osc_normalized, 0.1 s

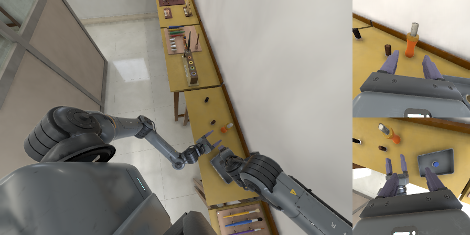R 415 -81 208, 35 13 -93, -7 -98 -16, 70. L 487 10 78, 98 -6 -21, -6 -100 0, 64. Base. Camera 195 44 822, 23 28 -93, 78 -63 0

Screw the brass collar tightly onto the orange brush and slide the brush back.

done
